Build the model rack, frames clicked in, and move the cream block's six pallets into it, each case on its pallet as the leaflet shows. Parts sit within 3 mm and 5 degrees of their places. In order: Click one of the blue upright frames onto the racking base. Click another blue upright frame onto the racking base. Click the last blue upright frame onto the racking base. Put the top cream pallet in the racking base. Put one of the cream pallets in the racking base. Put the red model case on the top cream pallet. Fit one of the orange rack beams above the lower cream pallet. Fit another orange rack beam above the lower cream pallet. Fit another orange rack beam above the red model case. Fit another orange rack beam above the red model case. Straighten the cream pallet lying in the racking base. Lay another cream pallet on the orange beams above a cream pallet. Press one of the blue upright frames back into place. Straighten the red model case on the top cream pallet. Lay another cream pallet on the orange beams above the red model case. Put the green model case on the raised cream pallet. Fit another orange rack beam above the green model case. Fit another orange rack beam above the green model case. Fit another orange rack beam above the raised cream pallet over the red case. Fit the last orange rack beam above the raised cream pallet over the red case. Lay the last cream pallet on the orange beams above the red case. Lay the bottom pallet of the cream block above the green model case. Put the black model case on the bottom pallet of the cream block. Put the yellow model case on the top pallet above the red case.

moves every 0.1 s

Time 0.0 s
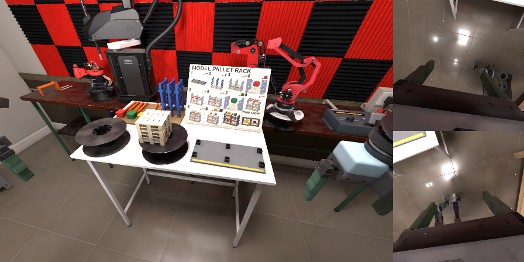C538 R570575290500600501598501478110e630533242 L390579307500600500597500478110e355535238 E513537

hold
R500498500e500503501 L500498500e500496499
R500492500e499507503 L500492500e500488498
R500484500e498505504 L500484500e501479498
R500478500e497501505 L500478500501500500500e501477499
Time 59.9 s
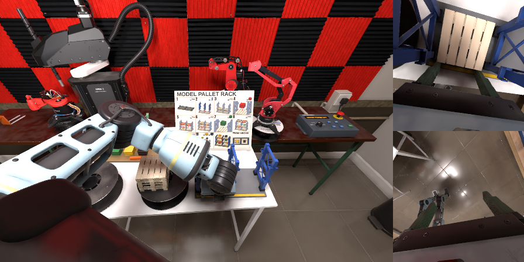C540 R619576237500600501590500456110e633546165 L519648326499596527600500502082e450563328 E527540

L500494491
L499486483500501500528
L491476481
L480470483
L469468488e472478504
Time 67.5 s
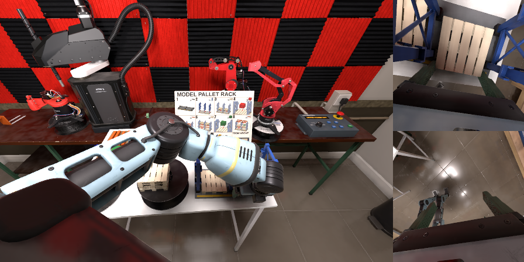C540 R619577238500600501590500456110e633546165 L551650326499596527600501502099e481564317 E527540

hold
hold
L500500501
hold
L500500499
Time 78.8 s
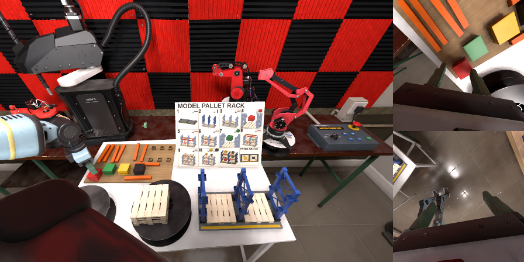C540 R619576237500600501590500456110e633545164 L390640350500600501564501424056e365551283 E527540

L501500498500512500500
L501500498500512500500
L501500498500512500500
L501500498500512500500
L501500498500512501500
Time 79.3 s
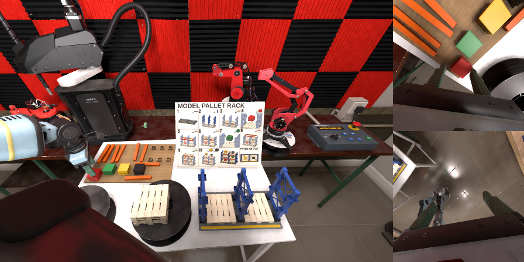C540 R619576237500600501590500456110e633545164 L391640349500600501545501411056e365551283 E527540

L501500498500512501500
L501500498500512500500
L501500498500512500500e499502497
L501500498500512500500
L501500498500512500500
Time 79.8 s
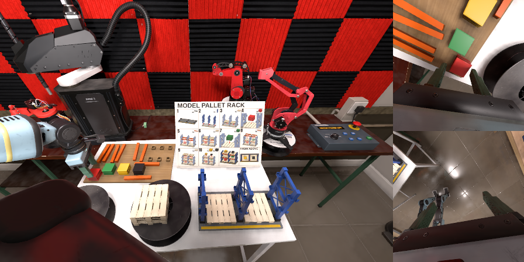C540 R619575237500600501590500456110e632545164 L391639347499600501523501403056e365551282 E527540

L501500499500513500500
L501500498500512500500
L502500498500512500500
L501500498500511500500
L501500499500509500500
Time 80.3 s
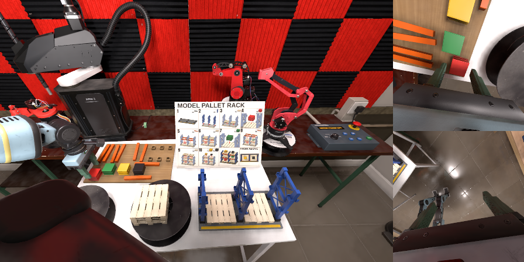C540 R619575237500600501590500456110e632545164 L392639346500600501501501400056e364551281 E527540

L500500499500506500500
hold
L500500500
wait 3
L500509500
L500518500
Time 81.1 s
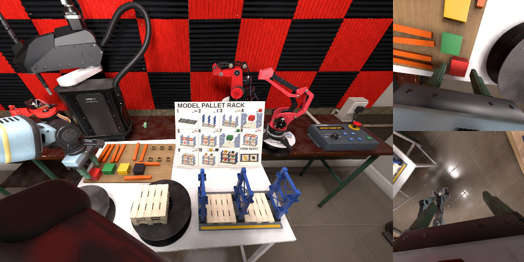C540 R619575237500600501590500456110e632545164 L392641346500600501498501400056e365551282 E527540

L500519500499500501500
L499515500
L500508500500500500500
hold
hold
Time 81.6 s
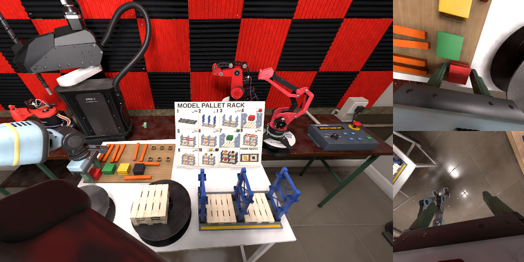C540 R619575237500600501590500456110e632545164 L392647346499600500498500400056e366552285 E527540

L499500500500500500476
hold
L500500500
hold
hold
hold
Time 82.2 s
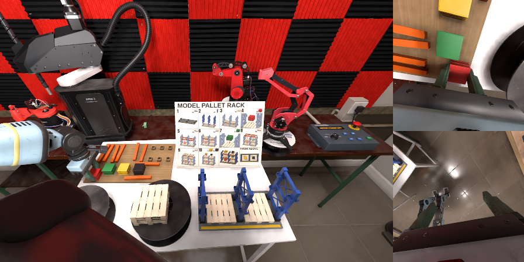C540 R619575237500600501590500456110e632545164 L392647346499600500498500400039e366551285 E527540

L500489500
L502477500500499500490
L510469500500497500500
L521468499500494500500
L535476500500490500500
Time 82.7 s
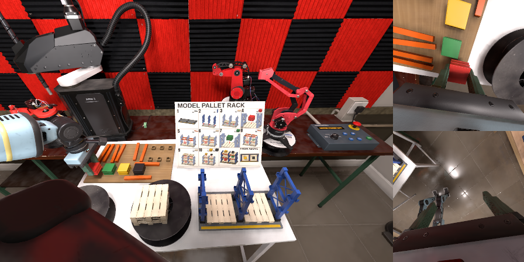C540 R619575237500600501590500456110e633545164 L396635346499600501503501400039e364550281 E527540

L547486500499486500500
L553490500499484500500
L553491500500484499500
L552491499500484499500
L552490498499484500500
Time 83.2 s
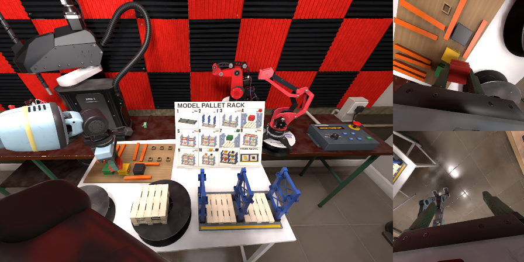C540 R619575237500600501590500456110e633545164 L423629346499600500531501405039e371550293 E527540

L552490498499484500500e522495529
L553491497500484499500
L552490497500483499500
L552491494499483500500
L553491494500484500500
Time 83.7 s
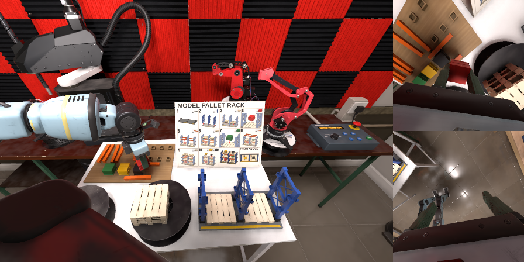C540 R619575237500600501590500456110e633545164 L452624344499600500559500419039e386549309 E527540

L552491493500484500500e536496526
L552491492500484500500e537494524
L552491492500484499500e539494522
L551492491500484499500
L552491491500484500500
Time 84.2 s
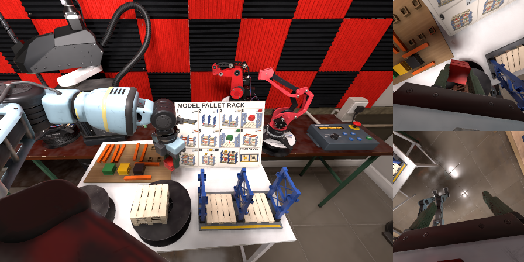C540 R619576237500600501590500456110e632545164 L480619340500600500580501440039e406546322 E527540

L552491491500484500500
L552491491500484499500e546496512
L551491491500484499500e546495509
L551491490500484499500e546496506
L547493484499483500500e545499504
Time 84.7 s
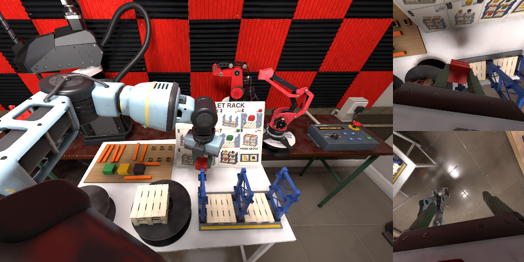C540 R619576237500600501590500456110e633545164 L509614336500600500594500467039e432545329 E527540

L542494477500482500500e539498501
L528498465500483500500e527498499
L515500457500484499500e515498499
L505510460500487499500e509503500
L501515470500490500500
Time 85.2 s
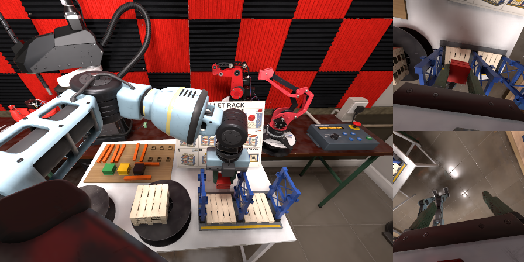C540 R619575237500600501590500456110e632545164 L522614317501600501600499497039e446544329 E527540

L500514484
L500513494499498500500
L500508499
L500503500500500500500
hold
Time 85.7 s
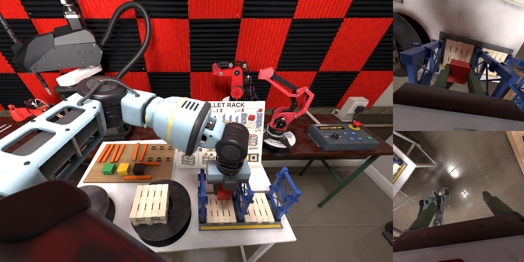C540 R619575237500600501590500456110e632545164 L522619313501600500600499502039e447547329 E527540

hold
hold
L499507500501500501500
L498516500
L498526500
L499531500500500501500
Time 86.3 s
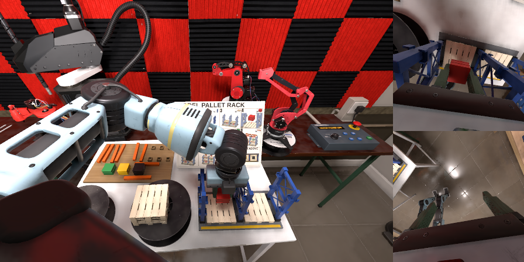C540 R619575237500600501590500456110e632545164 L521626313499600501600501502039e448551329 E527540

L500534500e506516498
L501532501
L500524500
L499515500
L500507500
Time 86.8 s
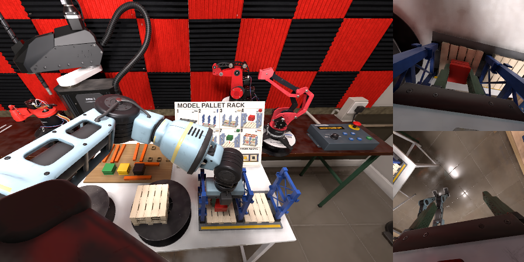C540 R619575237500600501590500456110e632545164 L521640313499600501600501502039e451559328 E527540

hold
hold
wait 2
L500503500
L501506500500499499513
L501505500
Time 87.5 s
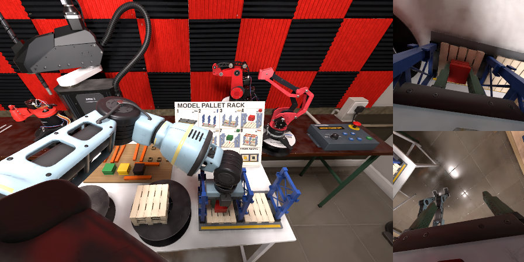C540 R619575237500600501590500456110e632545164 L522642313499600501600501502044e451560328 E527540

hold
hold
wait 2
L500489500
L500476500
L500464501e496477503
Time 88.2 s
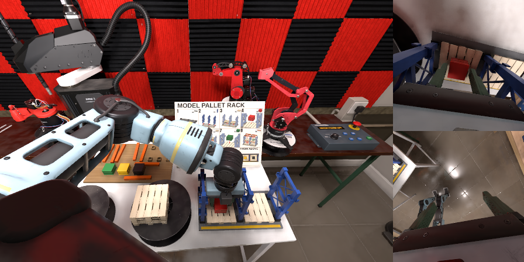C540 R619575237500600501590500456110e632545164 L522638313500600501600500502052e450558328 E527540

L500457500e495473503
L500451500e494473502
L500450500e494474501
L500450500e497472499
L499452501499501500474
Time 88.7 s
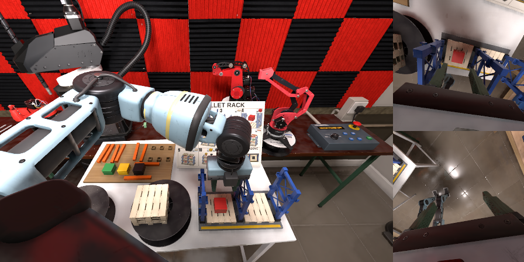C540 R619575237500600501590500456110e632545164 L522612313500600501600500503052e447543329 E527540

L492457509
L481467519
L471481529
L463496534
L459509535e459504497
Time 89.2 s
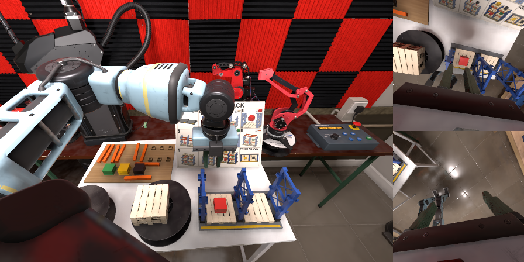C540 R619576237500600501590500456110e632545164 L510598325500600500600500502026e432538329 E527540

L458516533
L459518532
L459519532500501501500
L459519531
L459520531e469508490
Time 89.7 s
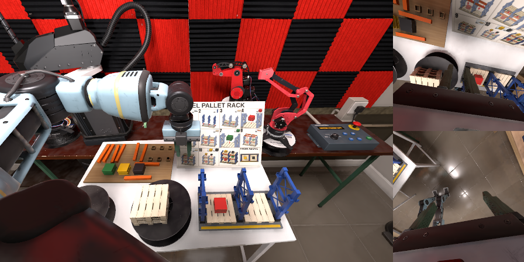C540 R619575237500600501590500456110e632545164 L487607342499600500600501501026e412543324 E527540

L459521531501500500500e473507490
L459521530e476508490
L459522529e479508490
L459522530
L459522531
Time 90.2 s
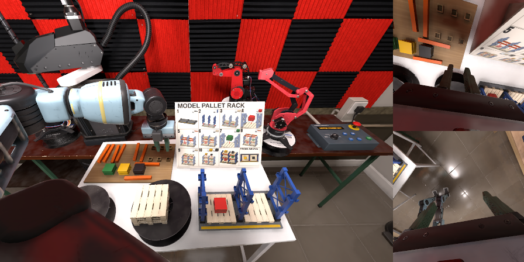C540 R619576237500600501590500456110e633545164 L465619358499600500600501501026e400548319 E527540

L459522530500501500500
L459521530
L460521530
L462521528e499506499
L466523525e503506502
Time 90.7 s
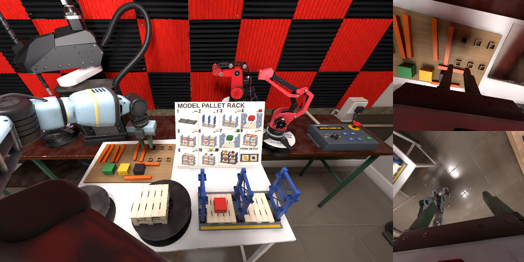C540 R619576237500600501590500456110e633545164 L442631374499600499600501500026e396553317 E527540

L475524519
L485525511501500501500
L494521505
L498516502
L500508501
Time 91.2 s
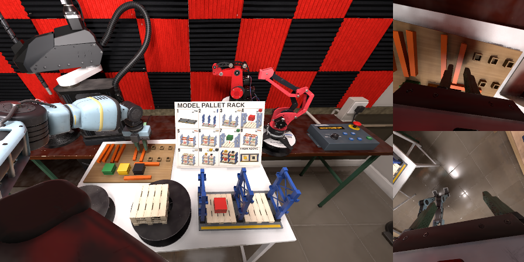C540 R619575237500600501590500456110e632545164 L435643380499600500600501499026e399557318 E527540

L500502500
hold
hold
hold
L500507500
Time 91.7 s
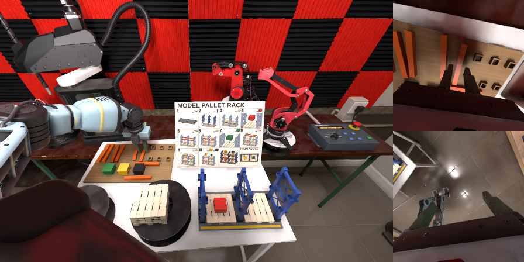C540 R619575237500600501590500456110e632545164 L435643380499600500600501499026e399557318 E527540

L501514499
L501514498
L500509500
L500505500
L500502500
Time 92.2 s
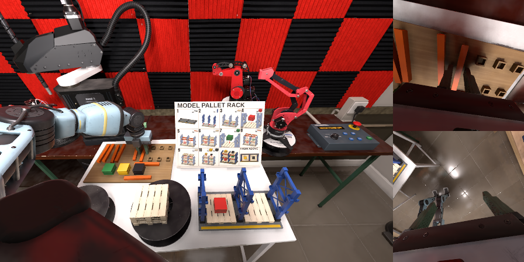C540 R619575237500600501590500456110e632545164 L435649379499600500600501499026e401560319 E527540

hold
L500500500500500500482
hold
hold
hold
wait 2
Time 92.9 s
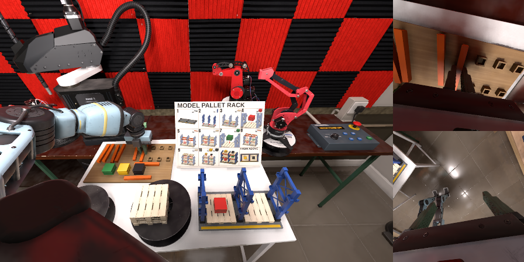C540 R619575237500600501590500456110e632545164 L435649379499600500600501499012e401560319 E527540

L500489500
L502477498500501499500
L511469492499505499500
L520467485499509499500e493483498
L530470479498513498500
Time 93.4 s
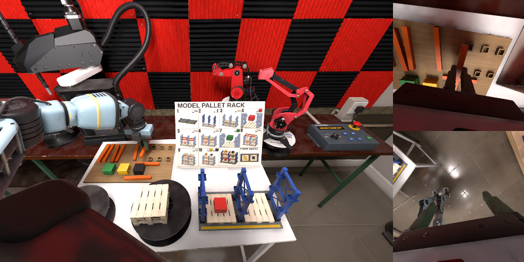C540 R619575237500600501590500456110e633546164 L441635375500600500599500490012e397555317 E527540

L536474474497516497500
L539476472497517498500
L540476473498517498500
L541477474497517497500e510491506
L542478475497518497500e514491508
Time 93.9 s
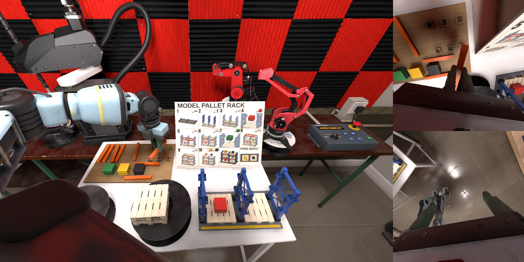C540 R619576237500600501590500456110e633545164 L463622361504600494591494459012e399550318 E527540

L544480477497518497500e519493510
L545482479497517497500e525494512
L547483480498517497500
L547484482498517498500
L548485483498517498500
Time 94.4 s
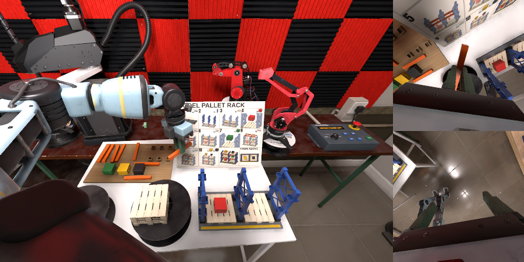C540 R619575237500600501590500456110e633545164 L488613350505599488572488432012e412547325 E527540

L549486484498517497500
L550487485497517497500e542495509
L549488486497517497500e544495507
L549488486498517497500e544497504
L550489486498517497500e546498501
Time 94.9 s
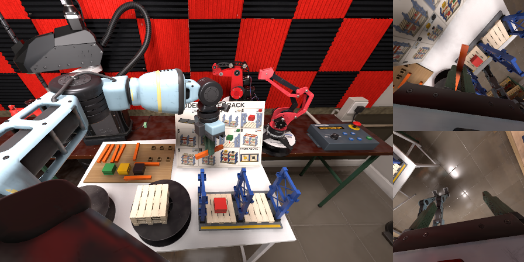C540 R619575237500600501590500456110e633545164 L515606342505598482546481413012e435545329 E527540

L550490487498517497500
L550490487498517497500
L550490487498517497500
L550491488499517497500
L549495488499517498500e555499482
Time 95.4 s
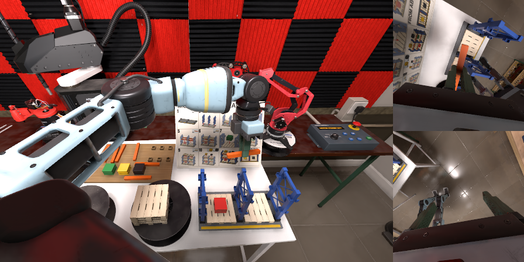C540 R619576237500600501590500456110e633545164 L543601335503597476515476404012e463546326 E527540

L545502488498515498500e554502479
L531519491499510498500e535512483
L514537494500505499500e517520491
L503545497
L500545498
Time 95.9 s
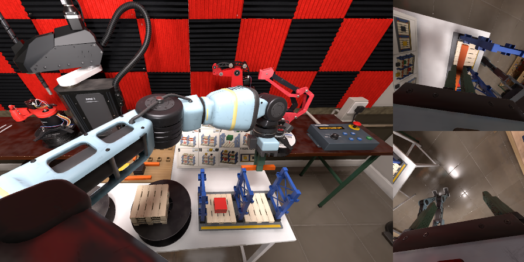C540 R619575237500600501590500456110e633545164 L554616331501597474501474403012e481553319 E527540

L500535497
L500528496
L500519496
L500513496
L499507498
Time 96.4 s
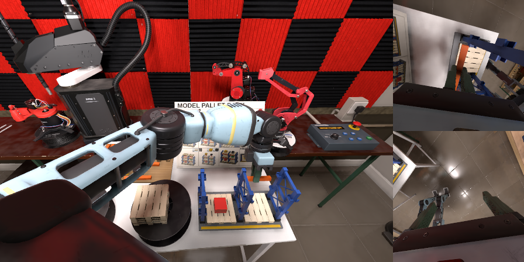C540 R619575237500600501590500456110e632545164 L554628329501597474501474403012e481561318 E527540

hold
L500500500
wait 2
L501500491
L501500483500500501500e496496502
L501502483
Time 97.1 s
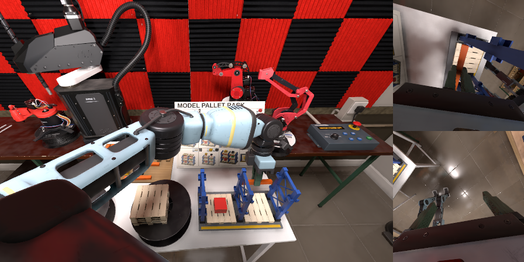C540 R619575237500600501590500456110e632545164 L554628325501597475501475403012e480560318 E527540

L501503488
L500505494
L500503500
L500501502
L500500502
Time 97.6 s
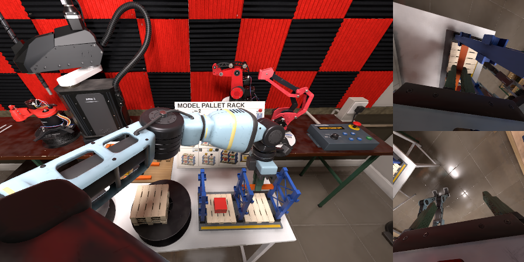C540 R619576237500600501590500456110e632545164 L554630323501597474502474403012e480561318 E527540

L500500502501500500500
L500500501503500500500
L500500501506500500500
L500500501508500501500
L500501501509500501500
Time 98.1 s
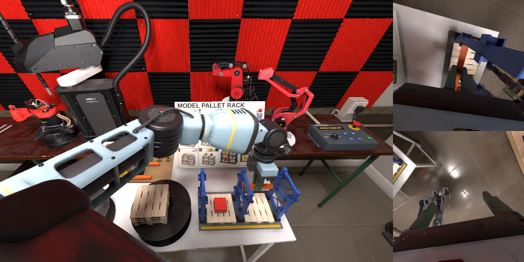C540 R619575237500600501590500456110e633545164 L554630323500598482502482402012e479560319 E527540

L500502500508500500500
L499503500507500500500
L500503500506500500500
L500503499505500500500
L500502499504500500512
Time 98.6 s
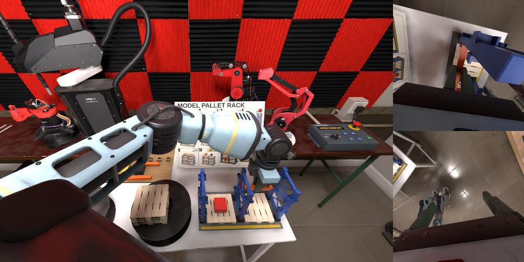C540 R619575237500600501590500456110e632545164 L554631323500600495502495400012e479558319 E527540

hold
hold
hold
hold
hold
L500489500
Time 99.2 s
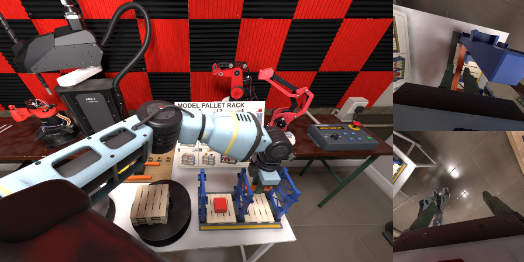C540 R619576237500600501590500456110e632545164 L554631323500600496502497400024e479557319 E527540

L500476500e498484503
L500464500e498477503
L500457499e496476503
L500453500e497475502
L498455501499499501503e496476501
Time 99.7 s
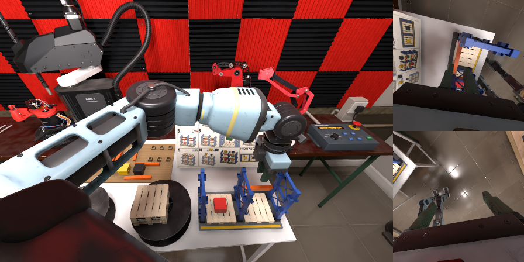C540 R619575237500600501590500456110e632545164 L554610323500600497502497400024e477546321 E527540

L489459507499496500500
L477469513500492500500
L465481521500487501500
L458495525500484501500e460493513
L454504525500483501500
